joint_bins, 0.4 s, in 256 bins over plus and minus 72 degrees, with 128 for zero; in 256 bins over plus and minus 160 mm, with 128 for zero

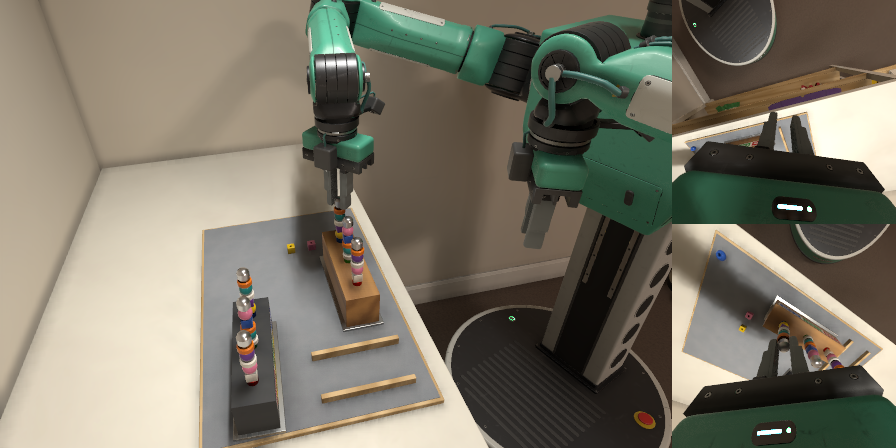R joints 111 45 -104 109 -76 86 -142, 549 -204 167, 1 0 -100, -40 92 0, 17. L joints 108 36 -85 118 110 -96 39, 453 103 241, 1 -1 -100, 71 71 0, 20. Torso joints 517. Camera 906 372 587, -42 -70 -57, -84 54 -3

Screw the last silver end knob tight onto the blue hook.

128 128 127 128 128 127 138 16 128 128 128 128 128 128 128 48 128
